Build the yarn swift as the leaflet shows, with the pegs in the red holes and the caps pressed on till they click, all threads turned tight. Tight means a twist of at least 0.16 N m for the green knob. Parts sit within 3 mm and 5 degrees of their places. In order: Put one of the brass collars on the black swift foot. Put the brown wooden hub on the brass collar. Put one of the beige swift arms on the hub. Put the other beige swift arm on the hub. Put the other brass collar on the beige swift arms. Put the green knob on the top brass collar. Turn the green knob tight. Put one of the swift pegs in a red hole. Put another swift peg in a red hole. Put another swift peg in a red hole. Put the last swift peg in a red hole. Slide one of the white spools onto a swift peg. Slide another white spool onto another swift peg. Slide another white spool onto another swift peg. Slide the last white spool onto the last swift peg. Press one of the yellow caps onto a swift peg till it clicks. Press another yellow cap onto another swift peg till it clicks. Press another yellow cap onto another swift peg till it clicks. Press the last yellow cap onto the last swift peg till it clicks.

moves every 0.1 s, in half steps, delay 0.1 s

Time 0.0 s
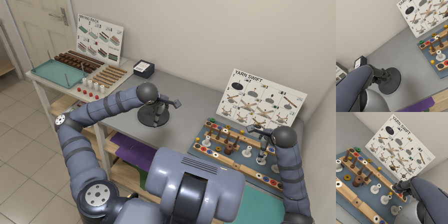C544 R610683394500600500534500594096t515488623i521606624m504606625r487607622l472604602e628694326 L506670421500600500466500406096t515512623i521394624m504394625r487393622l472396602e424655387

hold
Rm500498500
Ri498500500m500481499r500489501l500498501
Ri496500500m500456485r500458494l502476507
Ri495500500m502445462r502437467l506446496
Rm502460457r503450448l507440468
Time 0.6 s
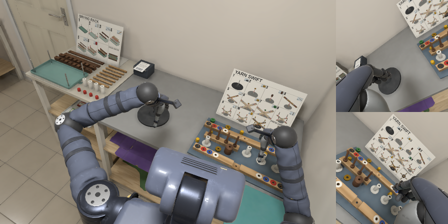C544 R610683394500600500534500594085t515488623i518605624m504571617r487576620l473588608e628694326 L506670421500600500466500406096t515512623i521394624m504394625r487393622l472396602e424655387

Ri498500500m502483470l505463455
Rl501490465
Rm500499494l500500486
Rm500500495r500501495l500501494
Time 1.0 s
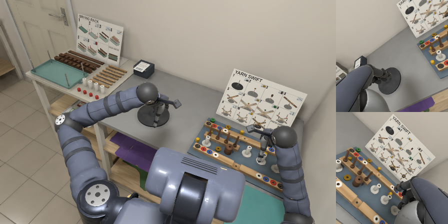C544 R610683394500600500534500594071t515488623i515605624m506543579r490539571l478538564e628694326 L506670421500600500466500406096t515512623i521394624m504394625r487393622l472396602e424655387

B500500503
B500500509
B500500519
B500500529
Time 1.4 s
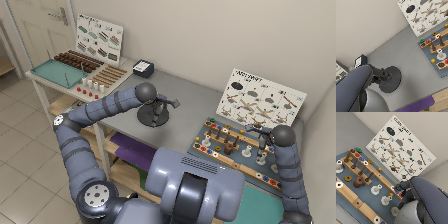C544 R608683396500600500533500594072t515488623i515606624m506543574r490540566l479539560e627694327 L503670420500600500467500406096t515512623i521394624m504394625r487393622l472396602e423655386

R496500502 L496500500 B500500538
B500500546
B500500554
R498498500 L498500500 B500500561
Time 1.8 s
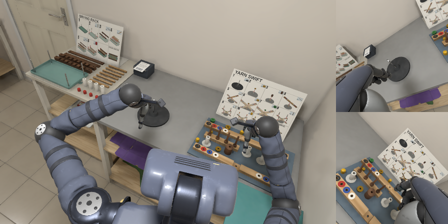C544 R596683405500600500523500597072t515488623i515606624m506543574r490540566l479539560e621694339 L489670419500600500477500403096t515512623i521394624m504394625r487393622l472396602e412655375

B500500567
L496500498 B500500572
B500500576
B500500579
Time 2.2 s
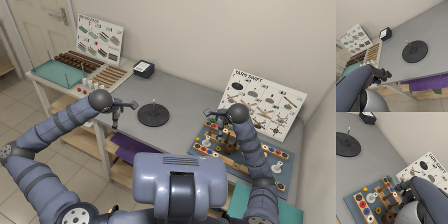C544 R565683420500600500500500600072t515488623i515606624m506543574r490540566l479539560e608694359 L458670409500600500500500400096t515512623i521394624m504394625r487393622l472396602e395656353

B500500580
B500500581
B500500581
B500500580
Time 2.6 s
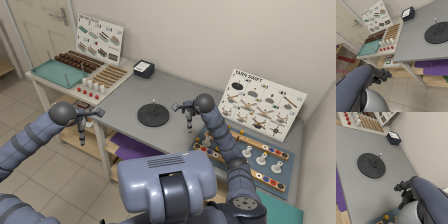C544 R530683428500600500476500597072t515488623i515606624m506543574r490540566l479539560e586694379 L429670392500600500524500403096t515512623i521394624m504394625r487393622l472396602e381656322

B500500577
B500500573
B500500567
B500500561
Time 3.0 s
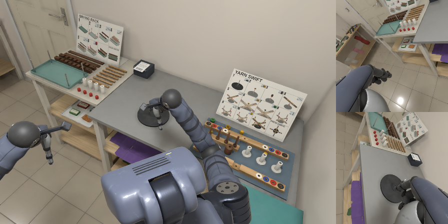C544 R496683428500600500455500589072t515488623i515606624m506543574r490540566l479539560e561694393 L406670369500600500545500411096t515512623i521394624m504394625r487393622l472396602e375656290

B500500555
L502498502 B500500548
R502500500 B500500539
B500500530
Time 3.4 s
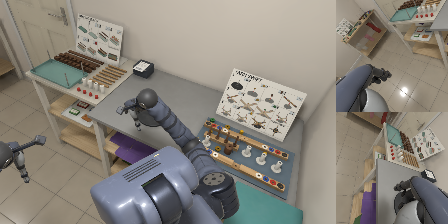C544 R473682423500600500441500581072t515488623i515606624m506543574r490540566l479539560e542694400 L393670351500600500559500419096t515512623i521394624m504394625r487393622l472396602e376656267

L502500502 B500500521
R504500502 B500500512
L502500502 B502500504
B508500500
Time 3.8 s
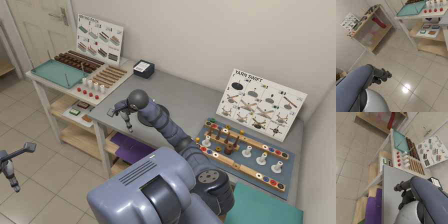C544 R466682421500600500437500578072t515488623i515606624m506543574r490540566l479539560e534694401 L389670344500600500563500423096t515512623i521394624m504394625r487393622l472396602e377655257

B517500499
B527500499
L496504506 B536500500
B545500500
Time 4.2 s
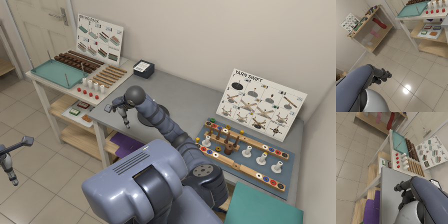C544 R461682427500600500437500578072t515488623i515606624m506543574r490540566l479539560e529694407 L384670351500600500563500423096t515512623i521394624m504394625r487393622l472396602e373655263

B552500500
B558500500
B562500500
B566500500
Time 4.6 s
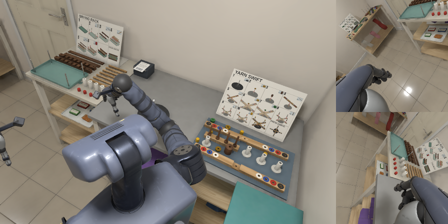C544 R446682446500600500437500577072t515488623i515606624m506543574r490540566l479539560e515694424 L370670369500600500563500423096t515512623i521394624m504394625r487393622l472396602e359655280

B568500500
B569500500
B568500500
B566500500
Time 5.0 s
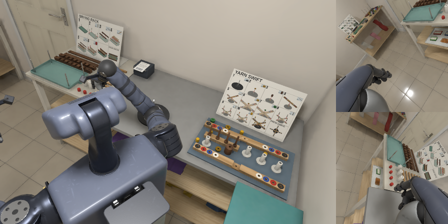C544 R429683466500600500437500577072t515488623i515606624m506543574r490540566l479539560e497694446 L353670390500600500563500423096t515512623i521394624m504394625r487393622l472396602e340655302

B562500500
B557500500
B550500500
B543500500
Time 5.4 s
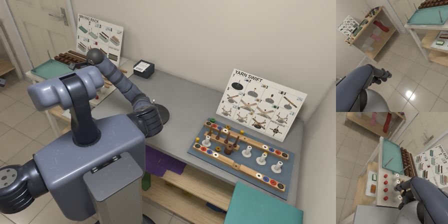C544 R410683489500600500437500577072t515488623i515606624m506543574r490540566l479539560e480694467 L334670413500600500563500423096t515512623i521394624m504394625r487393622l472396602e323655323

B534500500
B525500500
B516500500
hold
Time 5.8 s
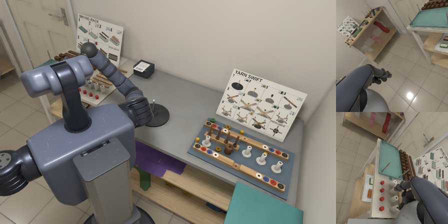C544 R401683500500600500437500577072t515488623i515606624m506543574r490540566l479539560e470694479 L325670424500600500563500423096t515512623i521394624m504394625r487393622l472396602e313655335

B501500494
B500500483
B500500469
R504502504 L502502506 B500500457
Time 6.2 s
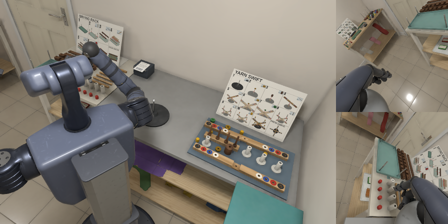C544 R405682501500600500439500579072t515488623i515606624m506543574r490540566l479539560e471694480 L327670427500600500561500421096t515512623i521394624m504394625r487393622l472396602e312655340

B500500447
L504498504 B500500438
R504500500 B500500431
B500500427
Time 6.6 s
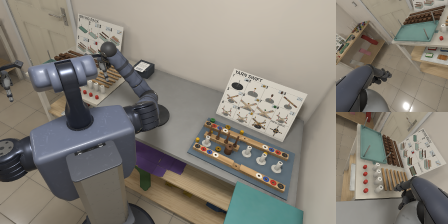C544 R430683507500600500454500589072t515488623i515606624m506543574r490540566l479539560e490694476 L340670448500600500547500411096t515512623i521394624m504394625r487393622l472396602e310656361

R502500500 B500500424
B500500423
B500500425
B500500430
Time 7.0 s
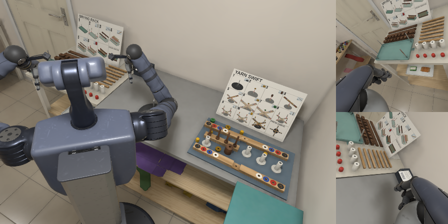C544 R465683508500600500475500597072t515488623i515606624m506543574r490540566l479539560e515695463 L363670471500600500525500403096t515512623i521394624m504394625r487393622l472396602e314655393

B500500435
B500500443
B500500452
R496500500 L498500498 B500500464
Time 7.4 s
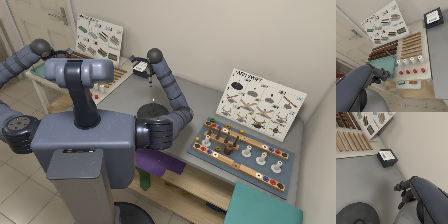C544 R492683502500600500494500600072t515488623i515606624m506543574r490540566l479539560e534695448 L386670485500600500507500400096t515512623i521394624m504394625r487393622l472396602e323655419

B500500475
L496500498 B500500488
R496498500 L494500500
L496500500
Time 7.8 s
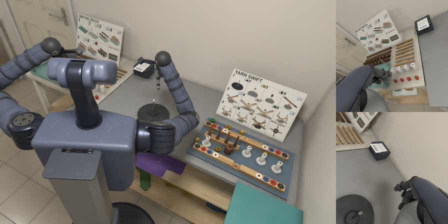C544 R501683499500600500500500600072t515488623i515606624m506543574r490540566l479539560e541695441 L393670489500600500500500400096t515512623i521394624m504394625r487393622l472396602e328655429

hold
hold
hold
R500502500 L500502500
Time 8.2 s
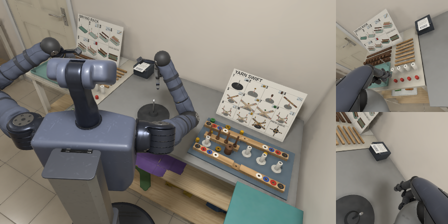C544 R500683500500600500500500600072t515488623i515606624m506543574r490540566l479539560e540694442 L393670488500600500500500400096t515512623i521394624m504394625r487393622l472396602e328655429

R500512500e500512500 L500512500e500512500
R500526500e500528500 L500526500e500528500
R500540500e500540498 L500540500e500540500
R500552500e502546494 L500550500e498544498
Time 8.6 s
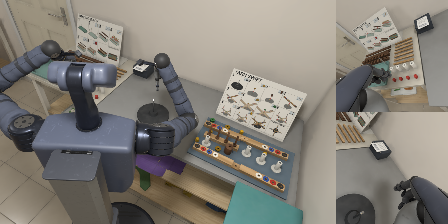C544 R500687500500600500500500600072t515488623i515606624m506543574r490540566l479539560e540697441 L393674488500600500500500400096t515512623i521394624m504394625r487393622l472396602e328658429

R500548500e502544496 L500546500e498542498
R500540500e500540500 L500540500e500540500
R500536500e500538502 L500538500e500540500
R500540500e500542500 L500542500e500542500
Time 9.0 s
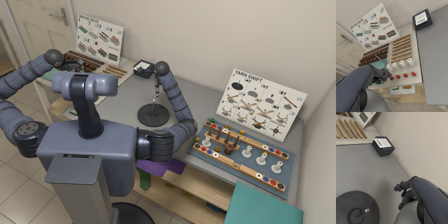C544 R500697500500600500500500600072t515488623i515606624m506543574r490540566l479539560e541707441 L393684488500600500500500400096t515512623i521394624m504394625r487393622l472396602e328668428

R500540500e500540500 L500540500e500540500
R500530498e498534504 L500530500e500536502
R500514498e498520508 L500514498e502522502
hold
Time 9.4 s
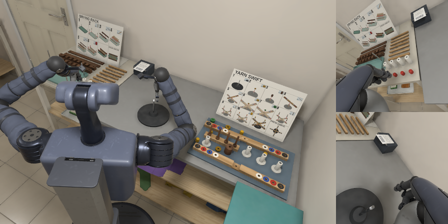C544 R500704500500600500500500600072t515488623i515606624m506543574r490540566l479539560e541715441 L393692489500600500500500400096t515512623i521394624m504394625r487393622l472396602e328676429

R500500500 L500500500
hold
hold
hold
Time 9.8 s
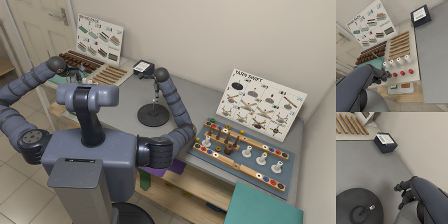C544 R500704500500600500500500600072t515488623i515606624m506543574r490540566l479539560e540716442 L393692489500600500500500400096t515512623i521394624m504394625r487393622l472396602e328677429

Re522484497
Re550462492
Re560448490
Re558444488
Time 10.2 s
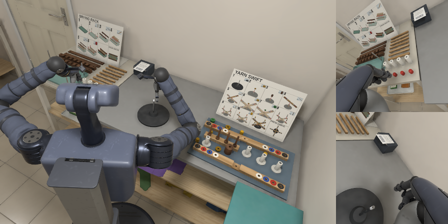C544 R500704500501600500500500600072t515488623i515606624m506543574r490540566l479539560e545712441 L393692489500600500500500400096t515512623i521394624m504394625r487393622l472396602e328677429

Re555440486
Re549438486
Re545434486
Re539436485
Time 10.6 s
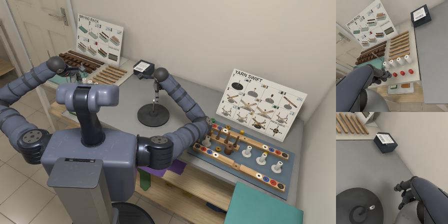C544 R500704500501600500500500600072t515488623i515606624m506543574r490540566l479539560e557699438 L393692489500600500500500400096t515512623i521394624m504394625r487393622l472396602e328677429

Re533438485
Re529438485
Re525438485
Re519438487
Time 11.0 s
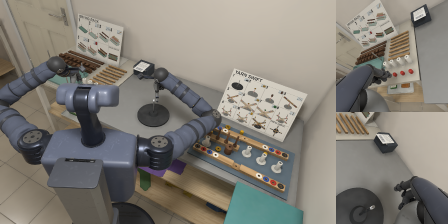C544 R500705500500600500500500600072t515488623i515606624m506543574r490540566l479539560e564685435 L393692489500600500500500400096t515512623i521394624m504394625r487393622l472396602e328677429

Re515440487 Le498500500
Re506450490
hold
hold
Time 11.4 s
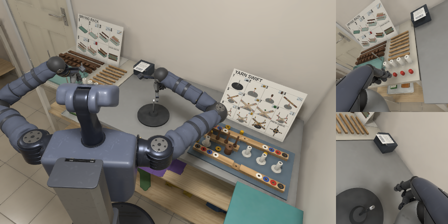C544 R500704500500600500500500600072t515488623i515606624m506543574r490540566l479539560e567673433 L393692488500600500500500400096t515512623i521394624m504394625r487393622l472396602e328678429

hold
hold
hold
R508490498 L494500494
R518484497 L488500488
